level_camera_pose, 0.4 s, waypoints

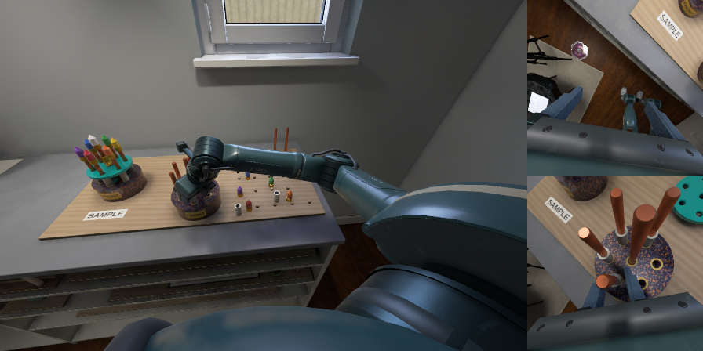R -214 393 375, -47 85 25, 49 2 87, 32. L -542 193 95, 0 100 0, 85 0 53, 110. Base. Head -32 40. Camera 490, 0 65 76, 100 0 0
R446598344453585525549502587032 L364548274500600500585500553110 B500500500 E500500

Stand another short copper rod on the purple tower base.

R447591344
